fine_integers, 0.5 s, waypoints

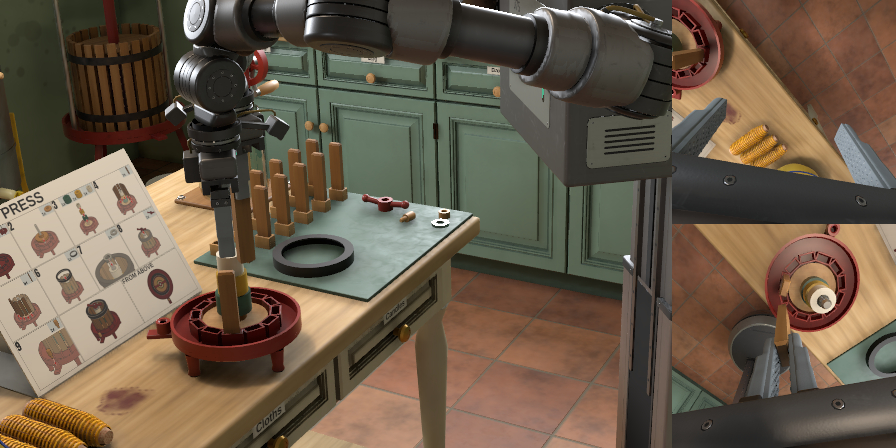R 570 -48 313, 0 0 -100, 41 -91 0, 11. L 594 151 331, 0 0 -100, 0 100 0, 110. Base. Camera 573 1552 916, -8 -92 -39, -99 12 -6
57047,-4828,31289,30698,6524,56,1095,59446,15100,33069,1,-31411,-6,11000,0,0,0

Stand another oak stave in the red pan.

56946,-4836,24066,30691,6505,56,0,59425,15169,33077,4,-31416,4,11000,-2,-4,0
